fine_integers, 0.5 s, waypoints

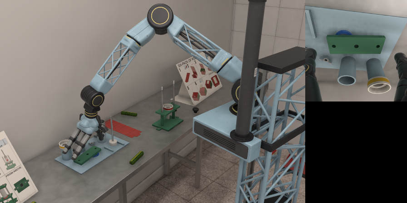R 575 538 862, 19 7 -98, -28 96 2, 152, tips 0 -93 176, 30 124 157, 0 91 178, -30 124 157. Base. Camera -696 1162 1729, 70 -57 -42, -64 -77 -1
57541,53826,86239,-4157,29162,673,15230,0,-9254,17586,3034,12426,15725,0,9083,17810,-3034,12427,15723,0,0,0

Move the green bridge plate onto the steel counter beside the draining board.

58765,54432,80470,-4097,29104,777,15230,0,-9175,17621,3034,12376,15763,0,9042,17829,-3034,12378,15761,-23,-2,0
